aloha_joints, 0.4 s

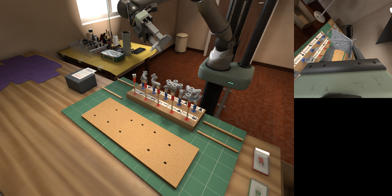R joints 38 39 9 67 56 97 5, 610 -146 299, 22 88 -43, 51 27 82, 59. Torso joints 449. Base. Camera 1122 138 491, -66 -44 -61, -56 83 0
[0.666, 0.675, 0.150, 1.167, 0.972, 1.696, 0.087, 0.54, 0.449, 0.000, 0.000, 0.000]

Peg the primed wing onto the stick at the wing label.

[0.742, 0.697, 0.144, 1.243, 1.104, 1.681, 0.228, 0.52, 0.449, 0.000, 0.000, 0.000]
